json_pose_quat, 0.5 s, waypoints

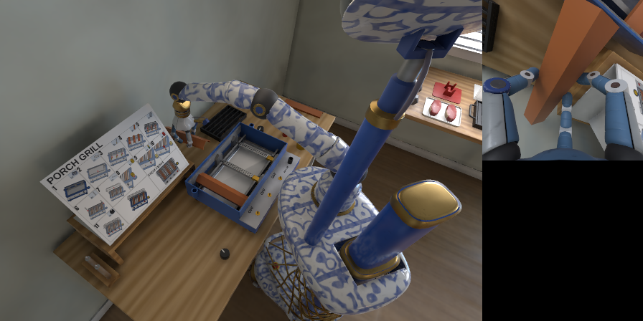R 514 458 178, 2 4 -100, -63 77 2, 52, tips 0 -48 146, 28 17 144, -13 17 145. Base. Camera -313 508 1020, 59 -22 -77, -32 -95 3
{"arm": {"position": [0.514, 0.458, 0.178], "rotation": [0.015, -0.336, 0.942, 0.016], "gripper": 0.052, "thumb": [0.000, -0.048, 0.146], "index": [0.028, 0.017, 0.144], "middle": [-0.013, 0.017, 0.145]}, "base": [0.000, 0.000, 0.000]}

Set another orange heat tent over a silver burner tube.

{"arm": {"position": [0.381, 0.307, 0.193], "rotation": [0.056, -0.314, 0.947, 0.018], "gripper": 0.037, "thumb": [0.000, -0.034, 0.144], "index": [0.027, 0.016, 0.144], "middle": [-0.007, 0.001, 0.139]}}
